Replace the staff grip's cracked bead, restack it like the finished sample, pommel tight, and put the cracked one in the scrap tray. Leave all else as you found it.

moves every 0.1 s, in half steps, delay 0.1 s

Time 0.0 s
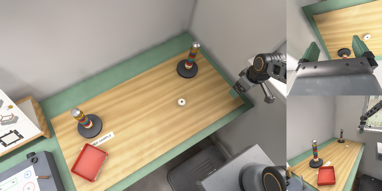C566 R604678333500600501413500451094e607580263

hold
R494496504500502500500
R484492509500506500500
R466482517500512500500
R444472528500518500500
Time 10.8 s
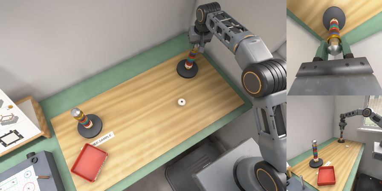C566 R560674389499600500401499487038e585612309

R501500503500386500500
R499500502500388500500
R499500502500386500500
R499500502500386500500
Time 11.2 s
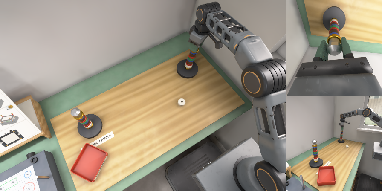C566 R560674389499600500443500418038e585613309

R499500502500386500500
R499500502500386500500
R499500502500386500500
R497500501500388500500
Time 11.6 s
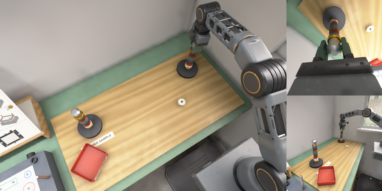C566 R560674389500600500512500401038e585613309

R498500499500388500500
R498500499499388502500
R498500499499386502500
R498500499499390502500
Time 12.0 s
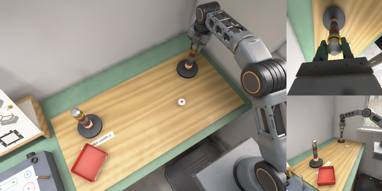C566 R560674389500600500587500450038e585613309

R501500498499408502500
R501500498499430502500
R501500498499462502500
R501500498499486502500
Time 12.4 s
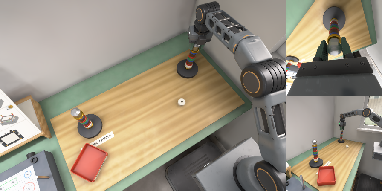C566 R560674389500600501600500509038e585613309

hold
hold
R501500498499502502510
R501500498499502502508
hold
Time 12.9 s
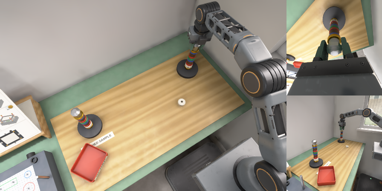C566 R560674389500600501599500511038e585613309

hold
R500500500500506500500
R500500500500526500500
R500500500500552500500
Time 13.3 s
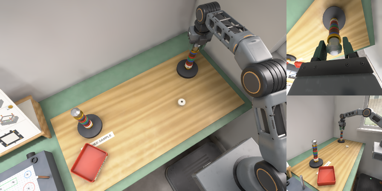C566 R560674389500600500600500507046e585613309

R500500500500582500500
R500500500500604500500
R500500500500612500500
R500498500500612500500
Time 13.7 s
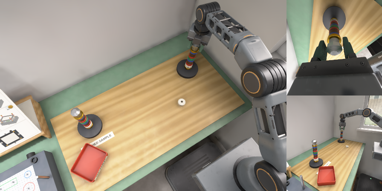C566 R560674389500600500585501447046e585613309

R500500500500614500500
R500500500500616500500
R500500500500616500500
R500500500500614500500
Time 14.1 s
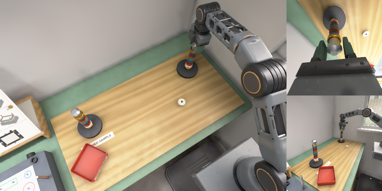C566 R560674389499600500528501404046e585613309

R500500500500612500500
R500500500500614500500
R500500500498614499500
R500500500498614499500
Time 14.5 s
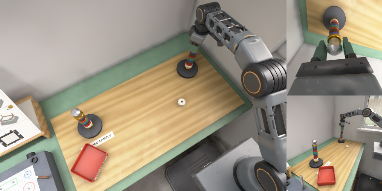C566 R560674389499600501448500415046e585612309

R500500500500612500500
R500500500500614500500
R500500500500614500500
R500500500500614500500
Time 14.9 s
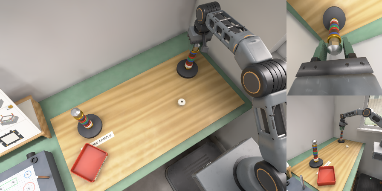C566 R560674389499600500400499493046e585613309

R500500500500614500500
R500498500500614500500
R500500500500614500500
R500500500500614500500
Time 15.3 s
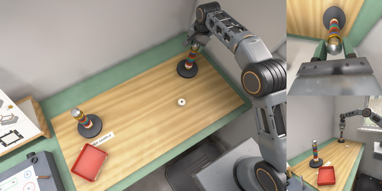C566 R560674389499600500428499569046e585613309

R500500500500614500500
R500500500500614500500
R500500500500614500500
R500500500498614499500
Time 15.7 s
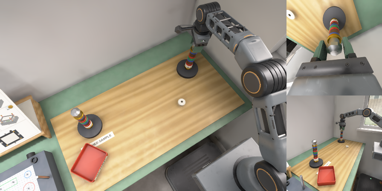C566 R560674389499600501503499600046e585613309

R500500500498614499500
R500500500500610500500
R500500500501592498500
R500500500501572498500
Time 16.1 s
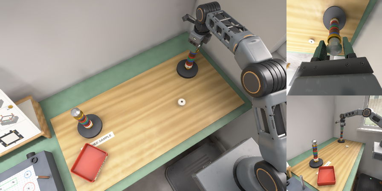C566 R560674389499600500574500567046e585613309

R500500500500540500500
hold
hold
R500500500500500500488
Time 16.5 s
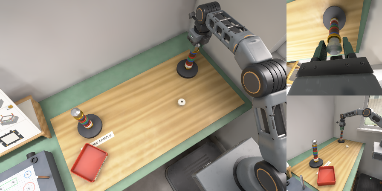C566 R560674389499600500589500546046e585613309

hold
hold
hold
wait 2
R499500502500494500500
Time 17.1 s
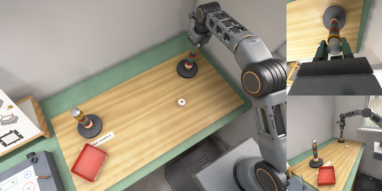C566 R560674389499600500589500546039e585613309

R499500502500474500494
R500500500500448500500
R500500500500418500500
R500500500500396500500
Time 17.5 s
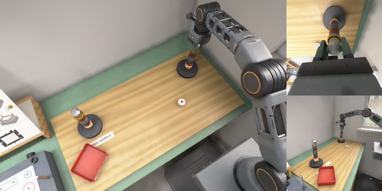C566 R560674389500600500582500557039e585613309

R500500500500388500500
R500500500500386500500
R500500500500386500500
R500500500499386502500
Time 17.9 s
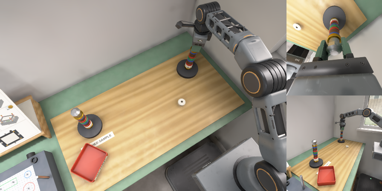C566 R560674389500600500521500598039e585613309

R500500500499388502500
R500500500499386502500
R500500500499384502500
R500500500499384502500
